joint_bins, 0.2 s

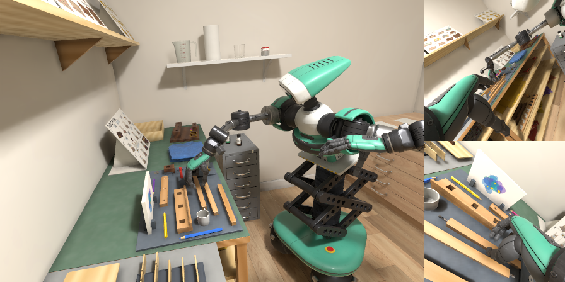R joints 114 2 -83 53 54 -79 64, 746 22 813, 0 1 -100, 98 -22 0, 23, tips 15 28 124, 24 65 126, 6 66 125, -10 40 66, -22 40 60. L joints 129 124 -80 121 148 -74 -53, 373 363 950, 29 -40 -87, -50 71 -50, 96, tips 15 12 123, 21 -106 124, 4 -106 125, -13 -107 122, -28 -104 102. Torso joints 74. Base. Camera 1017 861 1315, -36 -87 -34, -91 41 -8

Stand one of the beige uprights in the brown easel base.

127 128 128 128 128 129 128 60 128 128 128 128 128 128 128 128 128 128 128 128 128 128 128 128 128 128 128 128 128 128 255 128 128 128 128 128 128 128 128 128 128 128 128 128 128 128 128 128 128 128
